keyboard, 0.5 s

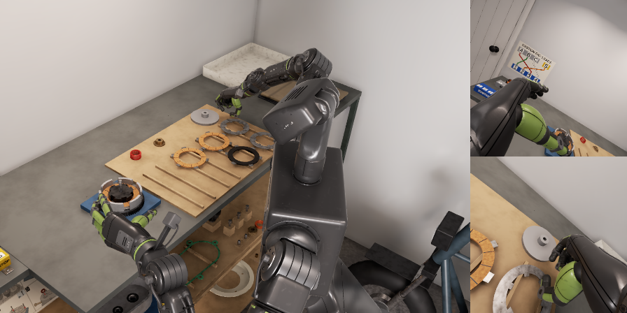R 61 1053 1746, -7 100 5, -81 -8 58, 15, tips 17 26 107, 17 68 108, 6 43 75, -10 40 66, -22 39 60. L -170 802 905, -5 24 97, 97 24 -1, 96, tips 15 12 123, 21 -106 124, 4 -106 125, -13 -107 122, -28 -104 102. Base. Camera 1107, 5 58 81, 100 -9 0

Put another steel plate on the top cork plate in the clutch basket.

R> a2 f21 s2 e1
